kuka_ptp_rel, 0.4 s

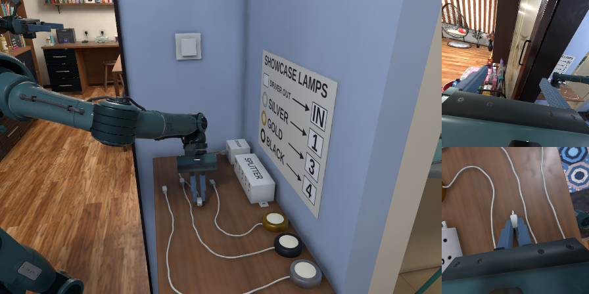R joints 19 84 -38 87 -109 94 148, 288 -607 884, -37 -25 -90, -56 83 0, 12. L joints 59 44 -23 101 -76 55 -22, 540 145 1295, 46 -88 -7, -89 -46 1, 110. Torso joints 429. Base. Camera -399 -995 1400, 82 38 -42, 42 -91 0

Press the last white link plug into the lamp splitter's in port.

R: PTP_REL {A1 4.58, A2 -1.19, A3 1.73, A4 4.36, A5 -7.12, A6 2.12, A7 -16.81}
R: GRIP(0.2)
L: PTP_REL {A1 0.05, A2 -0.04, A3 -0.07, A4 0.01, A5 -0.07, A6 -0.02, A7 0.05}
